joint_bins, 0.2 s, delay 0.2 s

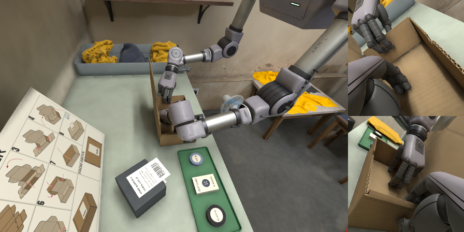R joints 2 2 81 -129 64 104, 452 -65 49, 12 20 -97, 47 85 23, 10, tips 15 41 122, 22 62 124, 5 70 124, -12 42 58, -28 39 53. L joints 18 3 62 -140 82 84, 472 90 17, 1 0 -100, -3 100 0, 54, tips 15 -11 125, 23 -78 125, 5 -80 125, -11 -40 66, -27 -38 60. Torso joints 531. Base. Camera 628 548 566, -23 -68 -70, -96 26 7

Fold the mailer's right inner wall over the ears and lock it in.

129 127 128 123 128 131 0 128 129 127 128 127 128 128 127 128 128 128 128 128 128 128 128 128 128 128 128 128 162 128 128 128 128 127 128 128 128 128 128 128 128 128 128 128 128 128 128 128
